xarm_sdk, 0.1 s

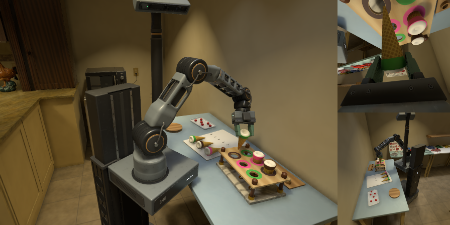R 294 392 1094, 38 -41 -83, 74 67 1, 50. Base. Camera 572 -457 1522, -62 69 -37, 74 67 1
arm.set_servo_cartesian([294.5, 391.5, 1094.4, 179.5, 34.3, 131.9])
arm.set_gripper_position(453)
base.move(0.0, 0.0, 0.0)

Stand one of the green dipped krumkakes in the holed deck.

arm.set_servo_cartesian([327.2, 365.7, 1098.7, 179.2, 41.4, 137.7])
arm.set_gripper_position(410)
